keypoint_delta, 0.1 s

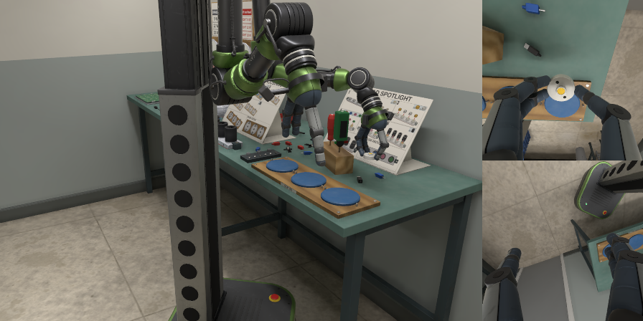R 123 252 793, 7 99 12, -27 -10 96, 126, tips 0 -75 146, 12 74 147, -12 74 147. L 413 442 1268, 1 100 0, 45 -1 -89, 36, tips 0 26 145, 12 -26 146, -12 -27 146. Base. Camera 1380, -1 34 94, 100 2 0

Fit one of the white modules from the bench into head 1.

R500500500500500500500500500t500500500i500500500m500500500 L455459499484499512510499491t500490497i500509498m500508498 B500500500
